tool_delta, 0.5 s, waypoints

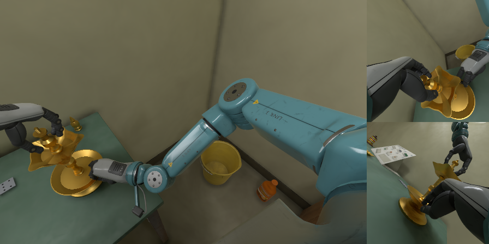R -265 512 228, -65 74 17, -72 -67 18, 0, tips 16 37 123, 21 50 124, 3 51 125. L -334 351 249, 0 100 0, -34 0 -94, 38, tips 15 -20 124, 22 -73 125, 4 -73 125. Base. Head -28 49. Camera 574, 0 75 66, 100 0 0

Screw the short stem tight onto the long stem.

R499500501501500500500t504526489i499485493m503491495 L499499500500500436500t500500500i500500500m500500500 B500500500
